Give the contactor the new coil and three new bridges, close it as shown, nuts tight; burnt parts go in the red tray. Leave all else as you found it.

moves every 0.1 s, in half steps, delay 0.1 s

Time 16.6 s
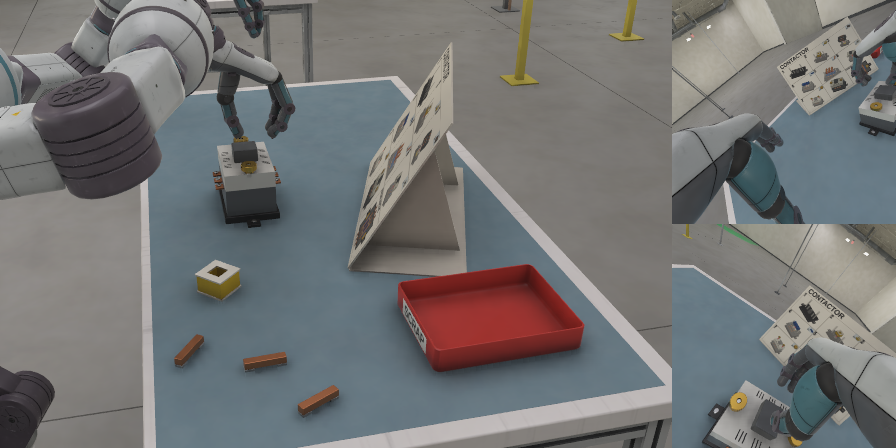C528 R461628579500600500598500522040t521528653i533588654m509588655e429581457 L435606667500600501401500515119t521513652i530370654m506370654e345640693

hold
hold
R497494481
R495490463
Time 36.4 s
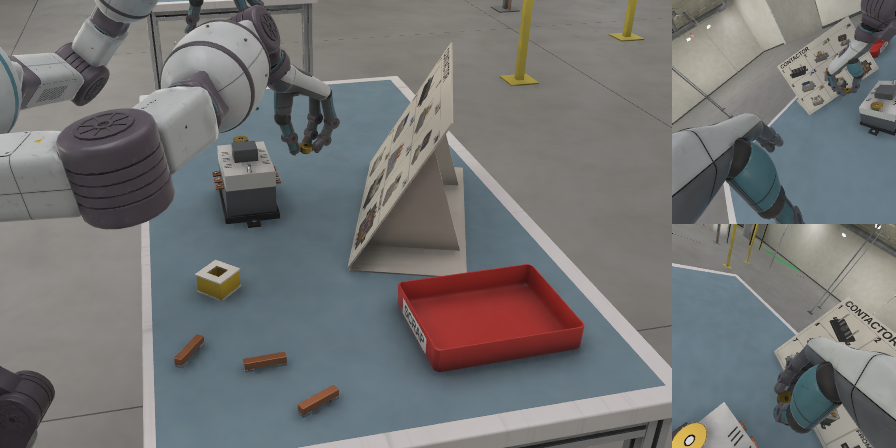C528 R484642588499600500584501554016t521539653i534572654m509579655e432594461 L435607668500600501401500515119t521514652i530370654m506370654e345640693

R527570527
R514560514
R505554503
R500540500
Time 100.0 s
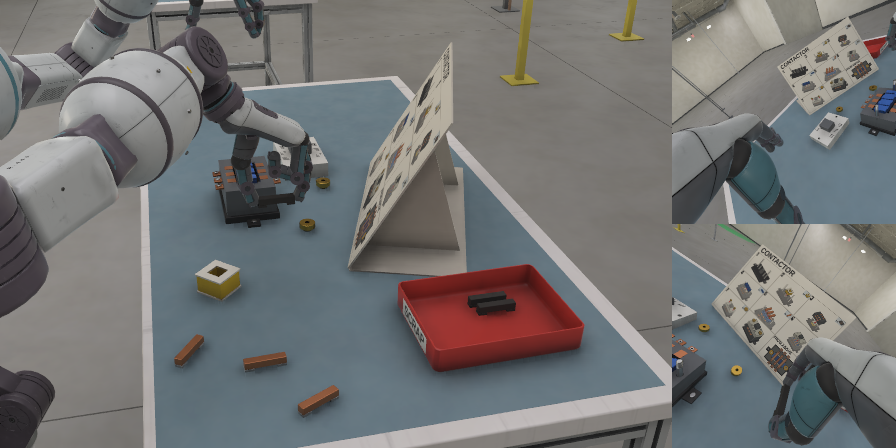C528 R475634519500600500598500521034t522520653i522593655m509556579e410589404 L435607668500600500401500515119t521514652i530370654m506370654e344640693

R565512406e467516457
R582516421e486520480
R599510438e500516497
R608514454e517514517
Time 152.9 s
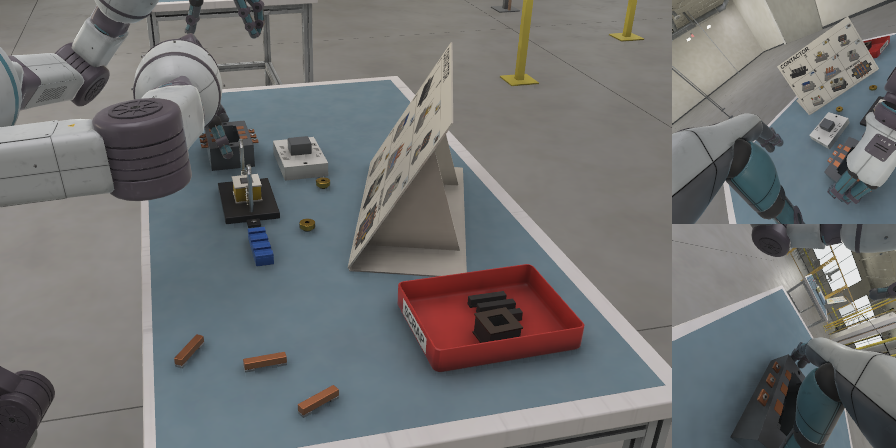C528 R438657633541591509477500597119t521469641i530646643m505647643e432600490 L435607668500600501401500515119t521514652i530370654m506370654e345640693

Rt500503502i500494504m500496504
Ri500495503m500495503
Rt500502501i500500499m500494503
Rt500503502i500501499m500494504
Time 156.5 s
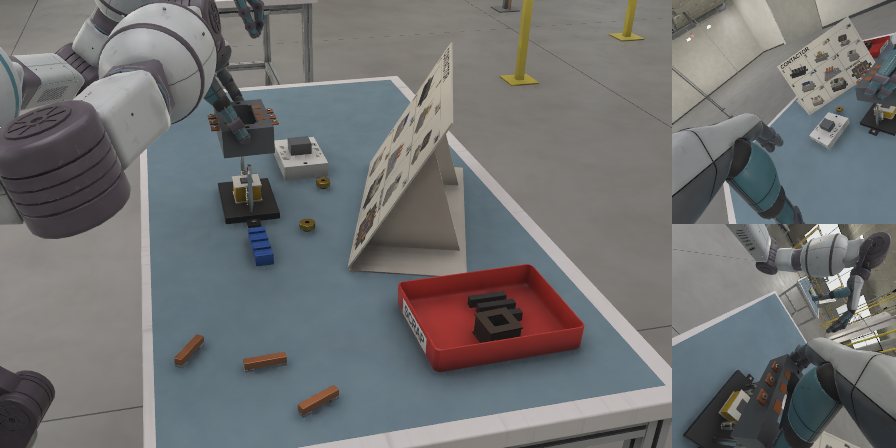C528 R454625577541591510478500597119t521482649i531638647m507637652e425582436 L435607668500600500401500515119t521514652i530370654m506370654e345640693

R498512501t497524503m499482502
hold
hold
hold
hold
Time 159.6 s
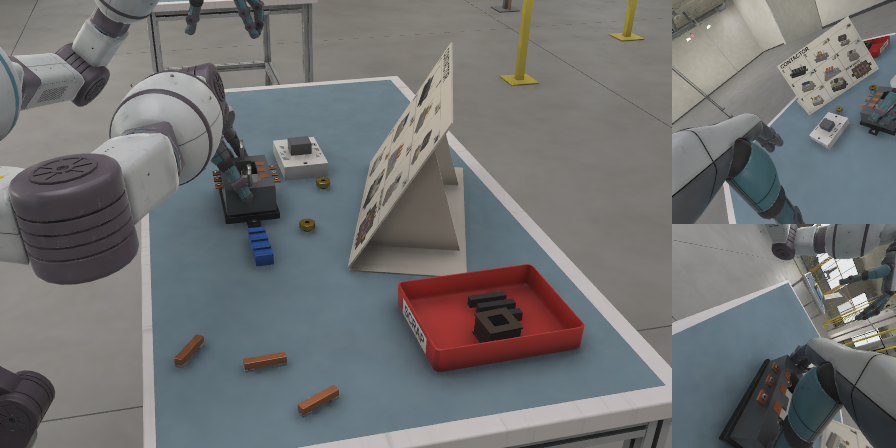C528 R453653577541591509479500598119t521481648i530637648m506636653e427596435 L435607668500600500401500515119t521514652i530370654m506370654e345640693

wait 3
R500504500t499511503i500490504m500491502
R500502500t501500500i500500501m500500501
Rt500499500i500501500m500501500
R500496500t500500499i500499500m500501499
R500482500t500500499i500498499
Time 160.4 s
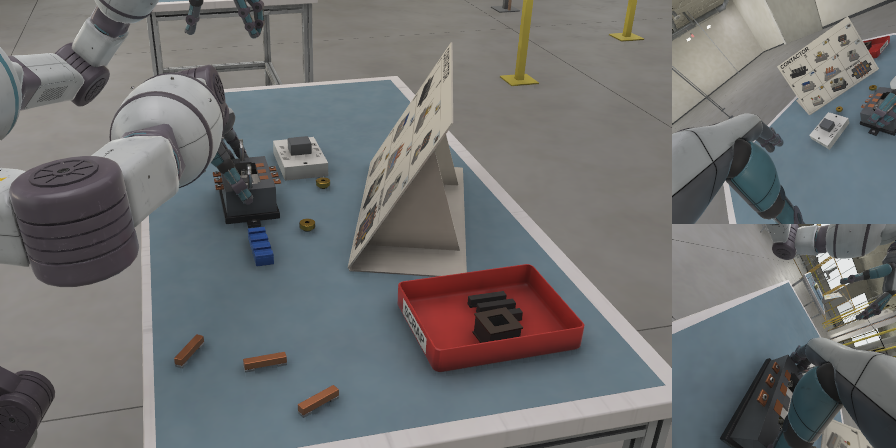C528 R453653577541591509479500598119t521479648i530641647m506638653e427597435 L435607668500600501401500515119t521514652i530370654m506370654e345640693

R500462500t500499499i500499499m500501498
R500438500t500495497i500505496m500505496e496464501
R499424498t503490494i500510493m500511491e493454498
R500424494t501492495e492456496
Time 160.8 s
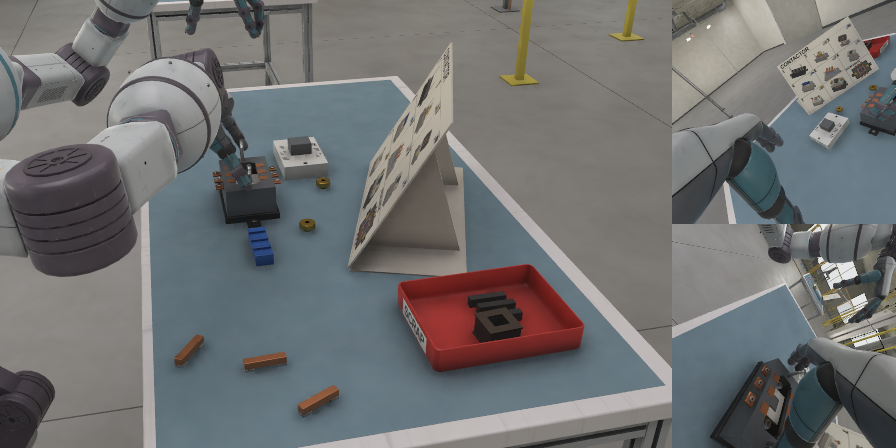C528 R453644577541591509479500598119t521476646i530642645m506640649e426593435 L435607668500600501401500515119t521514652i530370654m506370654e345640693

R504438486t499495497i500505497m500505495
R511458470t498497499i500501501m500501499
R512476456i500499502
R513488453i500498502
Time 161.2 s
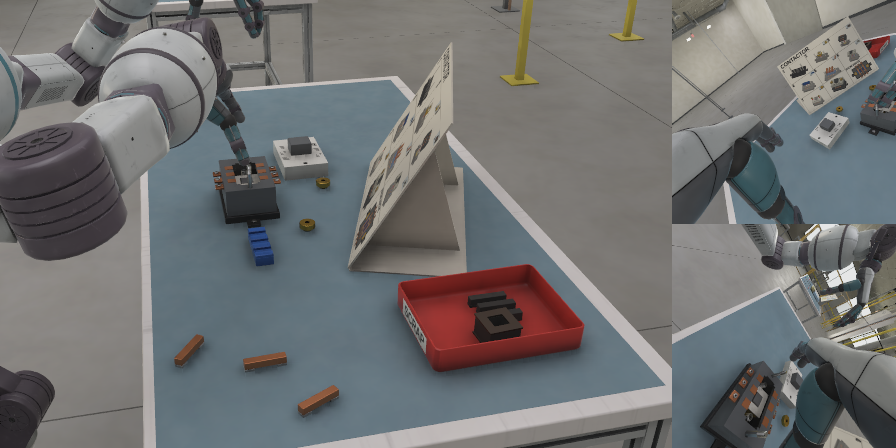C528 R455633573541591509479500598119t521469642i530649641m506648643e424587432 L435607668500600500401500515119t521514652i530370654m506370654e345640693

R511494460
R506498476
hold
hold
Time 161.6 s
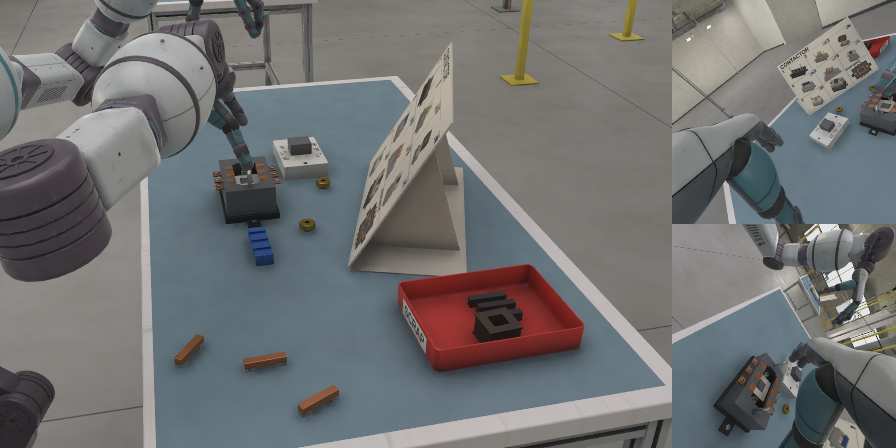C528 R456632566541591509479500598119t521468642i530647642m506648643e422588425 L435607668500600500401500515119t521514652i530370654m506370654e345640693

hold
hold
R500494497500504500500t500504502i500496503m500496503e497486500
R502490493500510503500t500507504i500492505m500493505e495480497
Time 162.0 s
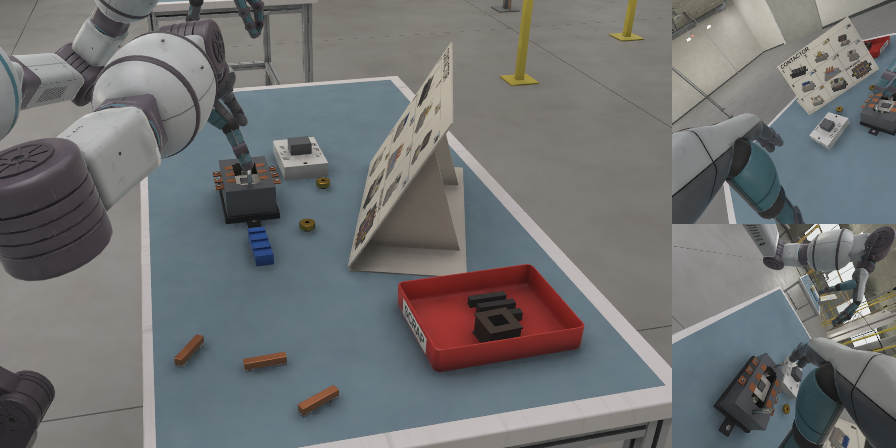C528 R456632566541591509479500598119t521468642i530647643m506648643e422588425 L435607668500600501401500515119t521514652i530370654m506370654e345640693

R504490486502520506500t500510506i500489507m500490507e493482488
R507496481506528508500t500509506i500489507m500489507e488486479
R508500475508534509500t501507504i500489507m500489507
R508502472506538510500i500489505m500489504
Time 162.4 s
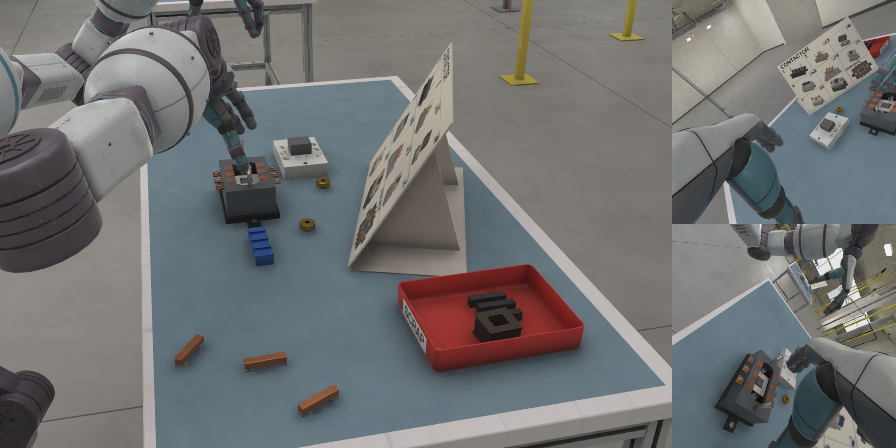C528 R457630563539592505494497600119t521479648i529635651m506636651e420585423 L435607668500600500401500515119t521514652i530370654m506370654e345640693

R509500474506538510500t500505502i500488503m500489502
R509498474506538510500t500506503i500490501m500489500
R509498474506538510500t500509503i500492500m500489500e488484486
R508498472505538509500t500510503i500492500m500489500
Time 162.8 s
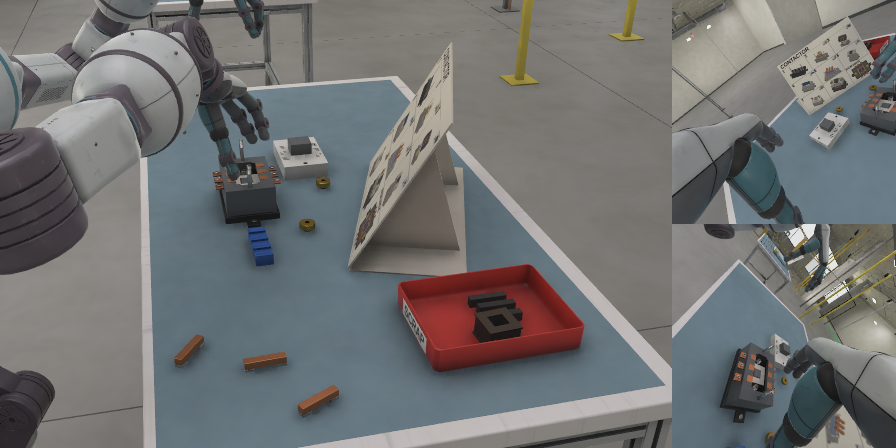C528 R459630557532595500522493597116t521485651i529620655m506622654e418583420 L435607668500600500401500515119t521514652i530370654m506370654e345640693

R509500474506538508500t500510501i500491500m500489500
R509500474508538509500t500509500i501490500m500489500
R509500474506538510500t500509500i501489500m500489500
R510498471505538509500t500509500i500489500m500489500e491486489
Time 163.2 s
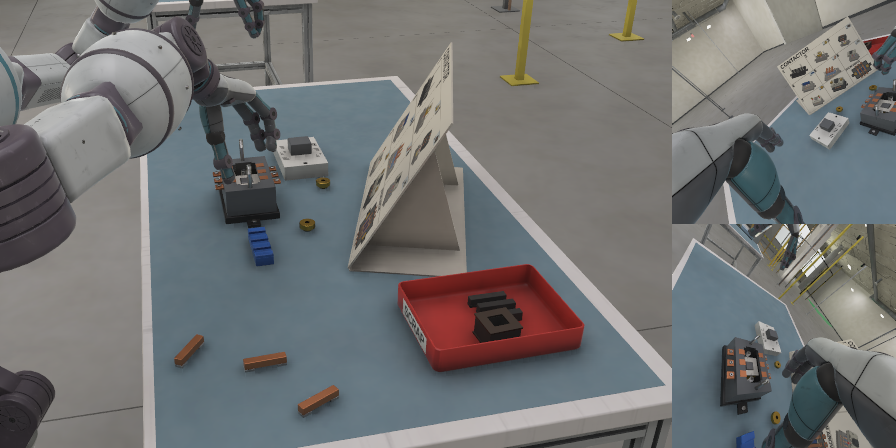C528 R460631551524597497547491588090t522498653i530609654m506608654e416581417 L435607668500600500401500515119t521514652i530370654m506370654e345640693

R510498471505538509500t500510500i500489500m500489500
R509500474505538509500t500511500i500489500m500489500
R509502474506536510500t500512500i500489500m500490500
R509500474506536510500t500512500i500495500m500495500
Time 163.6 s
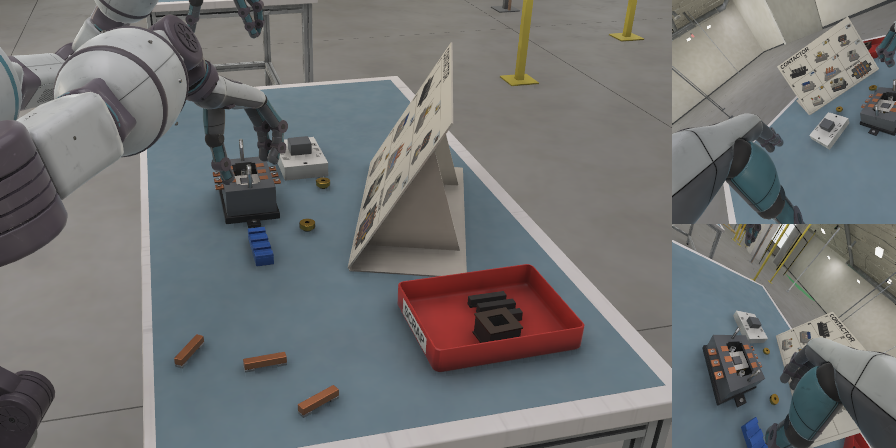C528 R462631546517599495570492571064t522510653i530595655m506594654e414579415 L435607668500600501401500515119t521514652i530370654m506370654e345640693

R510500471506538510500t500512500i500496500m500497500e493486495
R508500472505538509500t500511500e496488498
R508498472505538509500t500505499i500494499m500496499e496488498
R510502471505538509500t500499500i500499500m500499500
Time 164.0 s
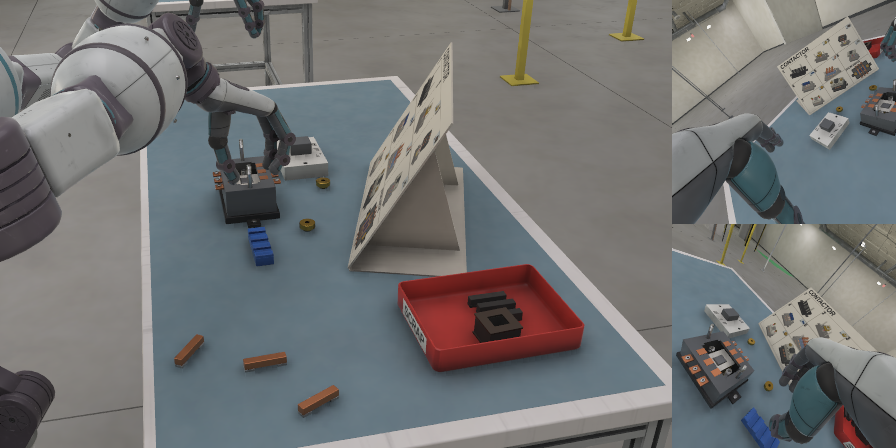C528 R463631540508600497586495550045t522524653i530590655m506590654e413578414 L435607668500600501401500515119t521514652i530370654m506370654e345640693

R511508473505538509500t500501500
R509520474505534509500t500503500i500499500m500500501
R507536481504526507500t501515498i500491498m500496499
R504552489501516504500t500502500i500501500m500501500e506522498
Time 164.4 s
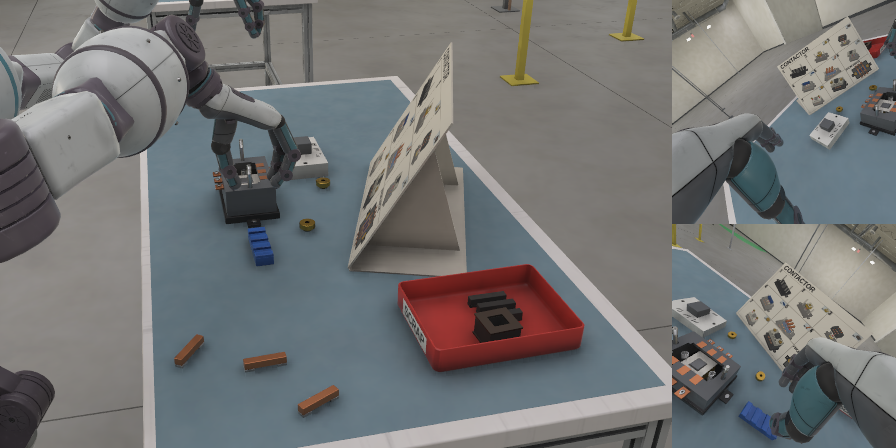C528 R465633535501600500596499527042t522526653i530588654m506589655e413578414 L435607668500600501401500515119t521514652i530370654m506370654e344640693

R502560496e508524504
R500560500e507526499
R500552500e506526498
R497544500e506522500
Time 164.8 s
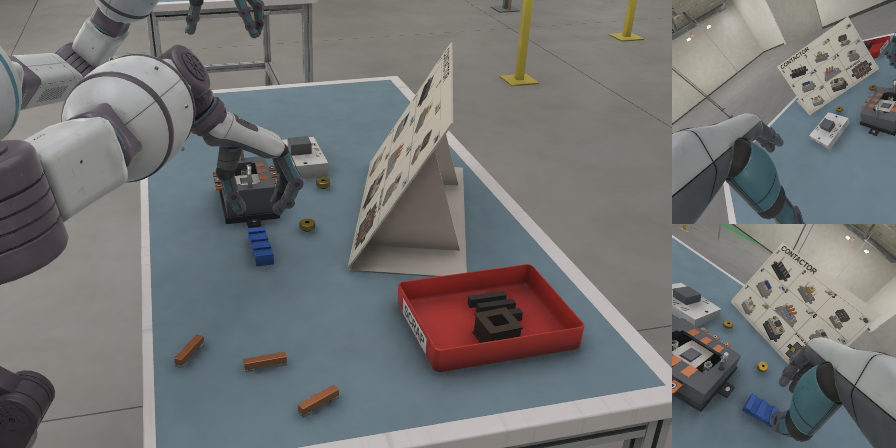C528 R465645534500600500597500522041t522527653i530589654m506590654e415583414 L435606668500600500401500515119t521514652i530370654m506370654e345640693

R500528500
hold
hold
hold
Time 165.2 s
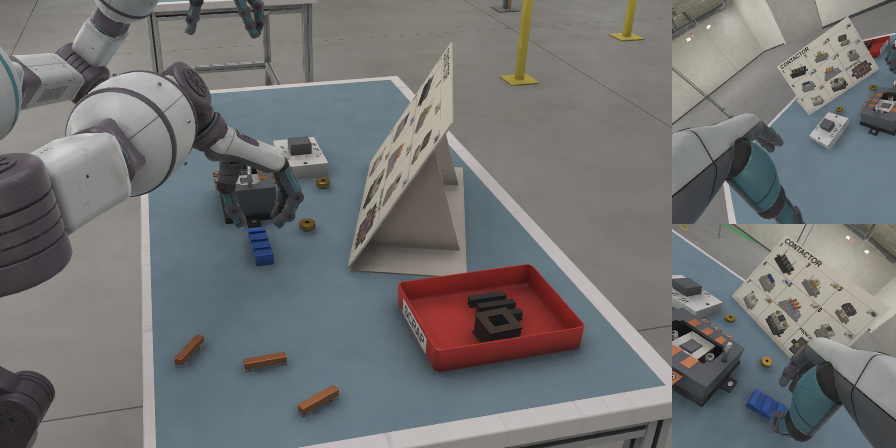C528 R465649534500600500597500523042t521527653i530589654m506590654e415586414 L435607668500600501401500515119t521514652i530370654m506370654e345640693

hold
R500520500
R500540500
R500556500
R500552500e506530500
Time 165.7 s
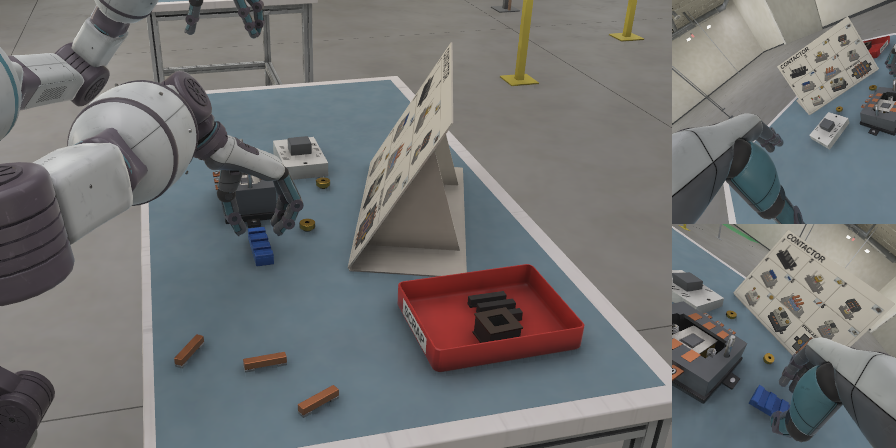C528 R465654534500600500597500523042t521527653i530589654m506590654e416589414 L435607668500600501401500515119t521514652i530370654m506370654e345640693

R498544501500498500500e503522497
R498528501e502512499
R500512500e500502500
hold
